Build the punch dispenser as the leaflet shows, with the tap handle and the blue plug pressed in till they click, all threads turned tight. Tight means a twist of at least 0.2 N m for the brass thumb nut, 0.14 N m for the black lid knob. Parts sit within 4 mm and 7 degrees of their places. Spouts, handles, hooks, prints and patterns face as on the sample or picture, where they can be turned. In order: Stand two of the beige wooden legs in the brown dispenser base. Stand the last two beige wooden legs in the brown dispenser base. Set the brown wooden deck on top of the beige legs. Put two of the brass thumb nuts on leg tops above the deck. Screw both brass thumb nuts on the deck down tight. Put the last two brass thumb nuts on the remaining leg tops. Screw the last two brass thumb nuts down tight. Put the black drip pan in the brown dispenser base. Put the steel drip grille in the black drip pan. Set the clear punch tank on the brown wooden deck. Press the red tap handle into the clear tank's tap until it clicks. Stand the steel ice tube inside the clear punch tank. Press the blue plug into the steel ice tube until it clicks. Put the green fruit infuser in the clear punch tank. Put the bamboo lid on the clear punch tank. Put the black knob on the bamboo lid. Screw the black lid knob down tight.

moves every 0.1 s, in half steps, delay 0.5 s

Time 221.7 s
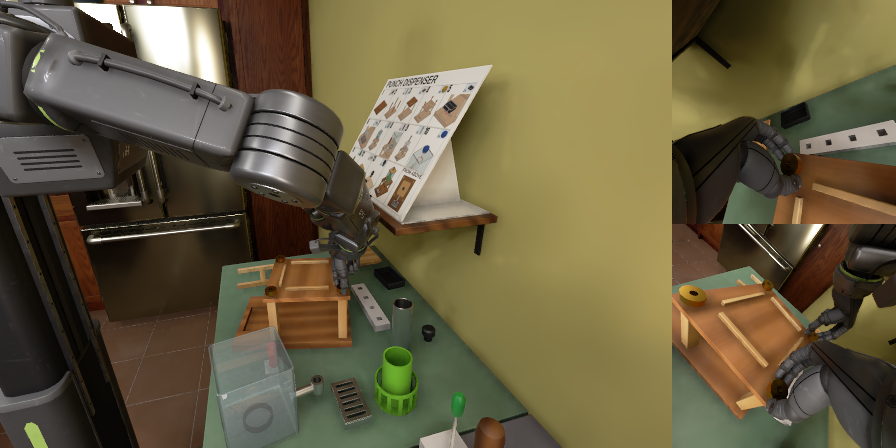C520 R501596411501600492482509598022t513521605i520556605m505556606r492534556l482533550e488510333 L500596450494600494430491429023t512479605i520443605m505443605r492466555l482468550e440516487

R496498499502566500500i498489497r500500498 L496498499500622500500i499510497r500500498
R496498501502566500500r500500498l500500498 L496498497498618500500r500500498l500500498
R498498500502566500500r500500498l500500498 L496498497498606500500r500500498l500500498
R500498500502566498500 L498498498498590500500e514452503
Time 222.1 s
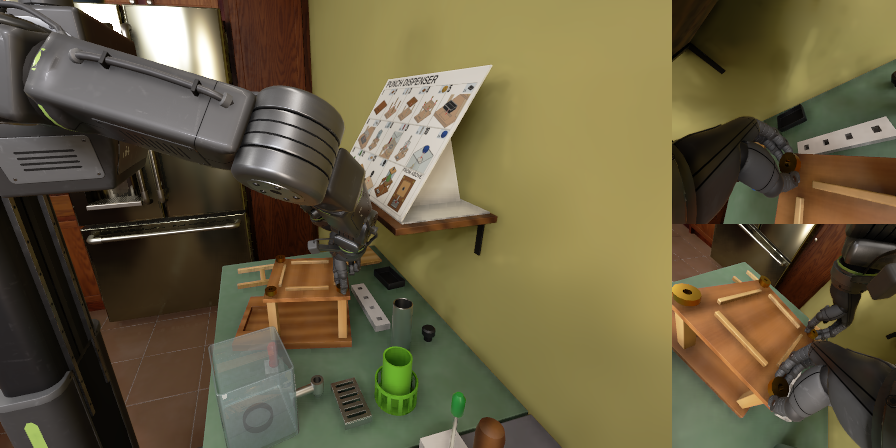C520 R502596411501600491489510599019t513524604i520557605m506556605r492534553l482533548e488509333 L500596450493600495422491439020t513476604i520443605m505445604r492466553l482467548e440515488

R500498498502572498500r500500498l500500498 L498498498498574500500r499500498l500500498
R502498498500584498500 L498498498498562500500e520464490
R500498498500596498500 L498498500500554498500e519472487
R500498498500610498500r500501498l500501499 L496498499500550498500e517482487
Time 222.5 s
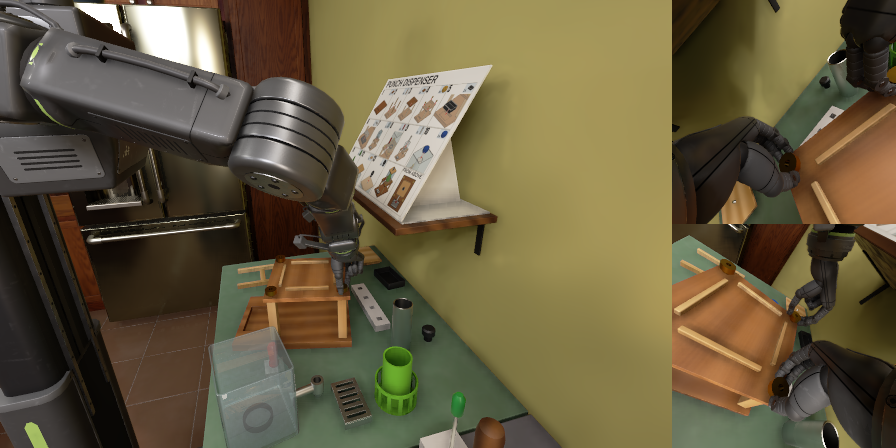C520 R501596411498600491525510596019t512524604i520555605m505555604r492534551l482533546e488507332 L500596450490600500400490501019t513476604i520444605m504445604r492466551l483467546e436509495

R500498498500614498500e482546539 L498496500500546498500t500483494m501506498r500499499l500499499e512492490
R498498498500586498500 L498496498500532498500
R498498500500550498500
R498498500
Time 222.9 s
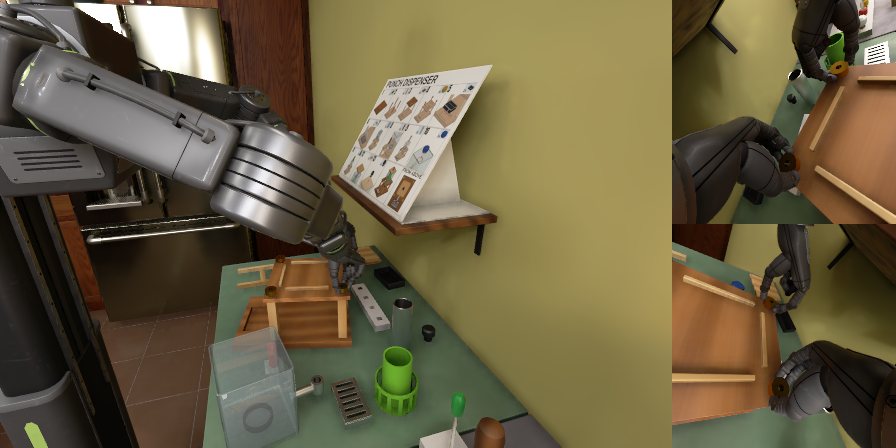C520 R501596411494600493563510577019t512524604i520555605m504554604r492534549l482533544e484517327 L500596450491600503410491542019t513476604i521444605m504445604r492467549l482467544e438502495

Rt504518494r499501499l500501499
L496498497t501483495r500499500l500499500
hold
hold
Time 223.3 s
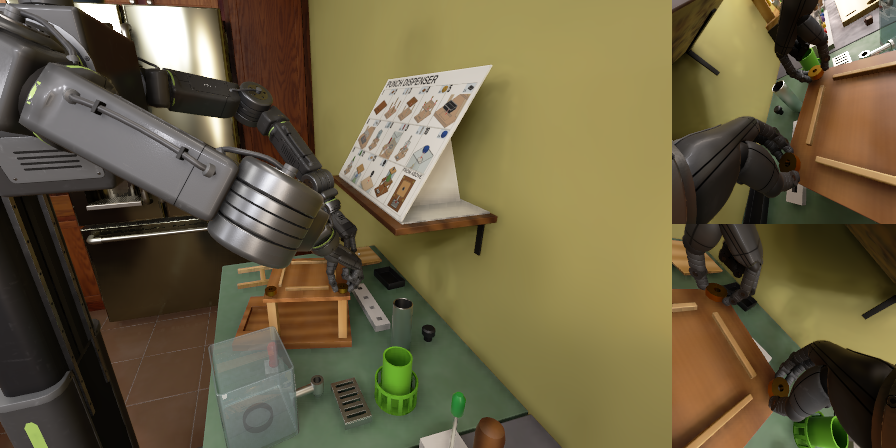C520 R502596411492600497595509531019t512524604i520555605m504554604r492535547l482534543e481525332 L500596451493600505422491562019t513476604i521444605m505445604r492466548l482466543e440500494

hold
Lr500499499
Rt502513496i499493498m500495498r500501500 Lt501487496i498507498m500505498
Rt501505499i500497499m500498499r500501500 Lt500496499i499502500m500502500r500499500
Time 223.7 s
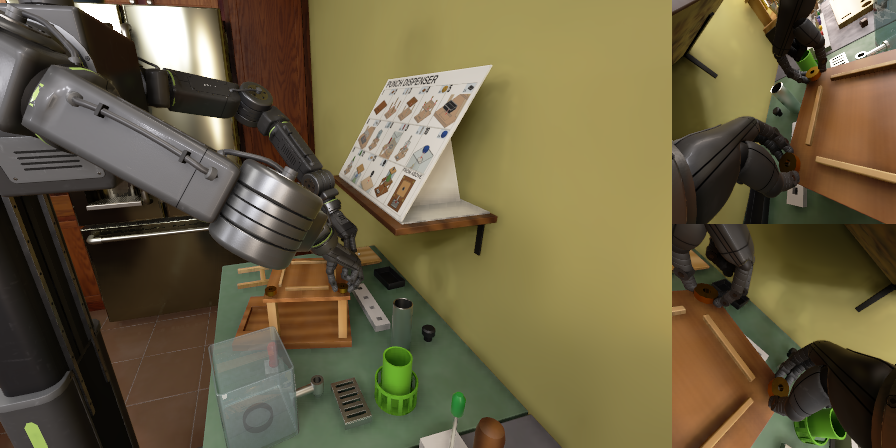C520 R502596411492600498596509526019t512524604i520555605m504554604r491535547l482535543e481526333 L500596450494600505423492563019t513476604i521444605m505445605r492465547l482466543e440500493

Rt500499500i500501500m500501500r500499500 L498500500t500501500i500499500m500499500r500501501e496512501
Rt500499500i500501500m500501500r500499500 Lt500501500i500499500m500499500e491518504
R498496500500498500500t500498500i500502500m500502500 L496498499500498500500t500502500i500498500m500498500r500501500
R498486500500486500500t500498500i500502500m500502500 L494486499500488500500t500502500i500498500m500497500e490504510
R498474500500470500500t500494500i500506500m500506500r500500501l500500501 L494472497500472500500t500506500i500494500m500494500r500500501l500501501e482500519
R496474497500436500500t501493500i500506500m500507500r500499503l501498502e516460470 L494474497500452500500t500507500i500494500m500493500r500500503l500501503e474518521
R496484497500404500500i500505500r500499506l500499503e521446465 L496482497500432500500r500501503e468538516
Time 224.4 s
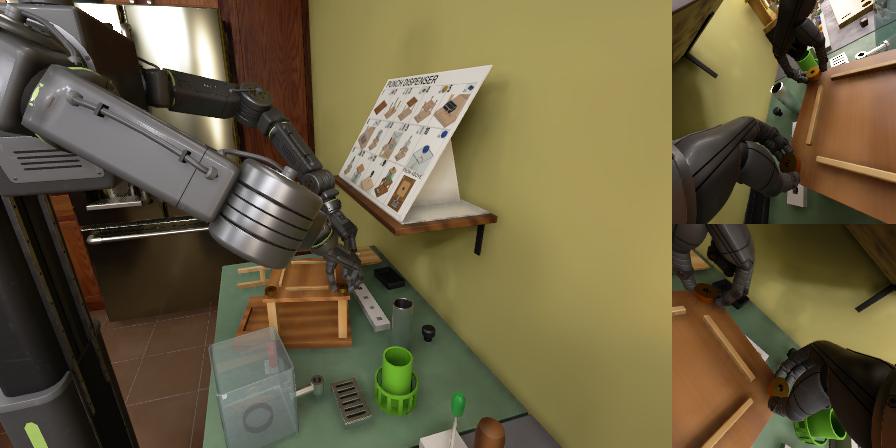C520 R502596411492600498596509526021t512522604i520557605m504556605r491535547l482535543e481526333 L501596451494600506423492563022t513478604i521443605m505444605r492465548l482465543e440501494

R496492499500384500500m501503500l501498505e523434474 L498492498500410500500i499498500r500501506l501502503e470558509
R496498499500376500500e528426493 L502496500500392498500l501501504e481564494
R498498498502382500500r500500502 L504496503501378496500
R498496498502390502500m500501500r500500502 L501498504501372496500e513552466
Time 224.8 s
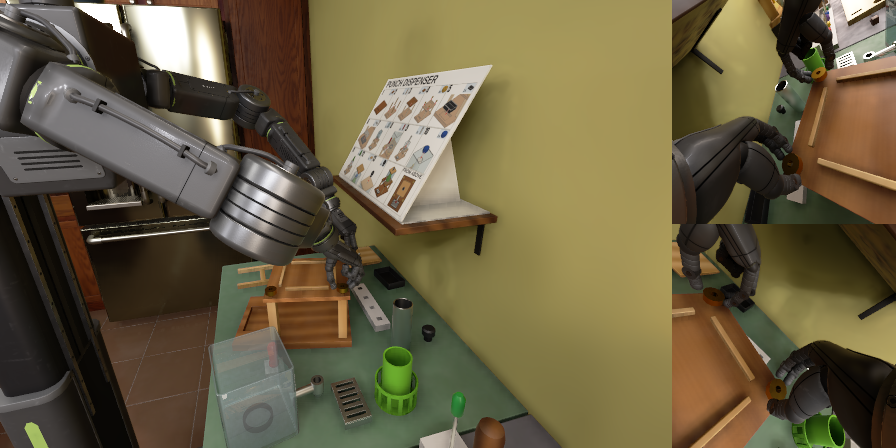C520 R502594411492600497593509537029t512519604i520561605m505560605r491535547l481535543e482524332 L500594450492600505418491556030t513481604i521439605m505439605r492465548l481466544e438502496

R504494499502402500500l500500502e522436543 L500498502500378498500r500500501l500500501e527538456
R506494501502410498500r500500502e506488523 L498498500500386498500e538522448
R504494501504426499500 L496498499502408498500e542506451
R498496502504450501500 L496498497502442500500
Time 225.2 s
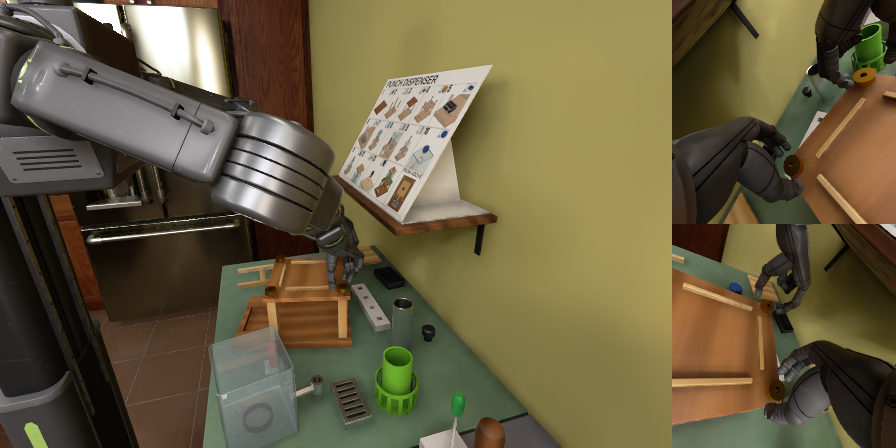C520 R501593411496599491551510585037t513514604i520564605m505564605r491534553l482533548e485514327 L500593450490599501401490508038t513485604i520435605m505435605r492466554l482468548e433509498

hold
hold
hold
hold
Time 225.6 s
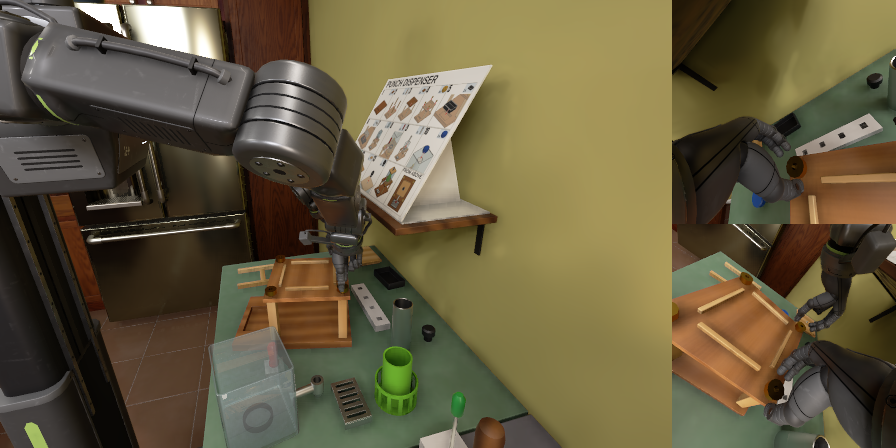C520 R502593411501599490498510599038t513514604i520564605m505565605r491534555l482533550e489504332 L500593451493600494418491443038t513486604i520435605m505435605r492466555l482467550e435516492

hold
hold
hold
L500500500
